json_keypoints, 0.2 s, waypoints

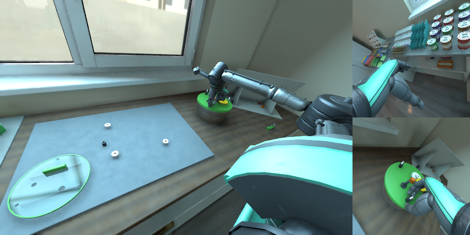R 439 -636 133, 2 -5 -100, 17 -98 5, 24, tips 15 27 124, 23 66 125, 7 66 126, -10 40 66, -22 39 59. L 389 428 212, 0 0 -100, -86 -51 0, 96, tips 15 12 123, 21 -106 124, 4 -106 125, -13 -107 122, -28 -104 102. Base. Head -42 29. Camera 157 -61 460, 54 -59 -60, -66 -74 14
{"right": {"points": [437.5, -629.9, 252.5, 435.6, -614.3, 131.6, 443.3, -657.4, 133.8], "thumb": [14.9, 27.4, 124.4], "index": [23.4, 66.2, 125.5], "middle": [6.5, 66.2, 125.6], "ring": [-9.7, 40.3, 66.0], "little": [-21.6, 39.2, 59.1]}, "left": {"points": [388.8, 428.9, 332.3, 338.7, 399.1, 212.4, 438.8, 457.7, 212.1], "thumb": [15.1, 12.0, 123.1], "index": [21.1, -105.7, 124.2], "middle": [4.0, -106.2, 125.3], "ring": [-12.5, -106.9, 121.5], "little": [-28.1, -104.4, 102.2]}, "base": [0.0, 0.0, 0.000], "head": [-0.740, 0.502]}

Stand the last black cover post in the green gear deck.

{"right": {"points": [437.7, -629.3, 265.2, 435.5, -612.0, 144.1, 443.7, -658.5, 146.5], "thumb": [14.9, 25.4, 124.3], "index": [23.4, 68.2, 125.5], "middle": [6.5, 68.2, 125.6], "ring": [-9.8, 40.6, 65.4], "little": [-21.4, 39.2, 59.1]}, "left": {"points": [389.0, 428.7, 332.2, 338.5, 399.1, 212.5, 438.8, 457.4, 212.0]}, "base": [0.2, 0.4, 0.000]}
